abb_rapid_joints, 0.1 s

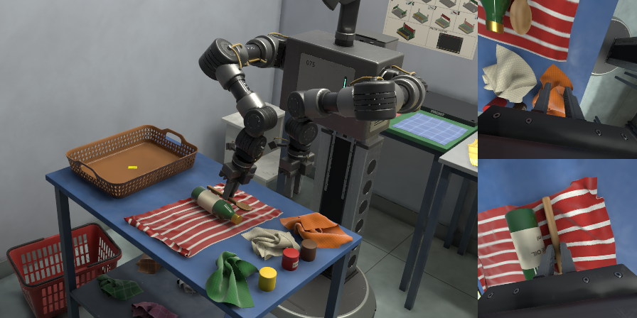R joints 101 -7 -124 95 -70 3 104, 499 -63 43, 14 -24 -96, -98 6 -16, 13. L joints 105 16 -111 124 -68 3 103, 411 122 109, 0 0 -100, -100 4 0, 26. Torso joints 705. Base. Camera 1591 918 947, -67 -58 -47, -68 73 7
T_ROB_R: MoveAbsJ [101.2,-6.7,-123.5,94.6,-69.6,2.5,103.9], vmax, fine, tool0;
T_ROB_R: g_MoveTo 13.0;
T_ROB_L: MoveAbsJ [105.5,16.4,-110.9,124.4,-68.4,3.3,103.4], vmax, fine, tool0;
T_ROB_L: g_MoveTo 25.5;
Set_torso [704.8];
Set_base [0.0,0.0,0.0];

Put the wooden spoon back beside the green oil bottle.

T_ROB_R: MoveAbsJ [100.1,-7.1,-124.0,93.6,-69.4,1.9,103.6], vmax, fine, tool0;
T_ROB_R: g_MoveTo 0.5;
